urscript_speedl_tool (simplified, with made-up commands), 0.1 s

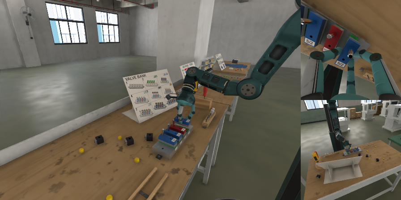R 182 406 726, -2 100 -2, 56 3 83, 26, tips 0 -34 153, 13 8 150, -12 7 151. Base. Camera 493, 0 38 93, 100 -1 0

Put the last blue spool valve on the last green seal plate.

speedl(in_tool([0.006, -0.002, 0.017, 0.00, 0.00, 0.00]), a=5)
rq_move(236)
set_thumb([0.000, 0.000, 0.000])
set_index([0.000, 0.000, 0.000])
set_middle([0.000, 0.000, 0.000])
set_base([0.000, 0.000, 0.00])
